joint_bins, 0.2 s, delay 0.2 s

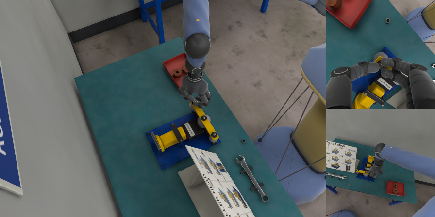R joints 109 46 -117 123 -72 3 31, 628 -246 119, 0 1 -100, -68 73 0, 3, tips 0 -15 158, 15 9 159, -15 12 161. Torso joints 750. Base. Camera 909 352 1182, -11 -50 -86, -93 35 -8

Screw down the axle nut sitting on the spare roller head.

126 129 131 128 126 127 201 0 128 128 128 128 128 128 128 128 128 128 128 128 128
